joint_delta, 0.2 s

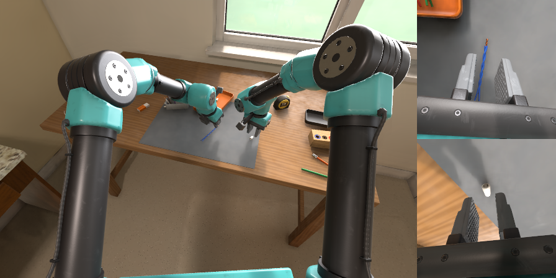R joints -5 45 102 -33 39 72, 649 -227 48, 0 0 -100, 65 76 0, 26. L joints -13 57 84 160 -26 -15, 702 -60 60, 29 -25 -93, -67 -74 -1, 28. Camera 48 -4 696, 66 -3 -75, -5 -100 0

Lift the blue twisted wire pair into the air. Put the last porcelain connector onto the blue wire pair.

R501502497501501499500 L501502500499502500490
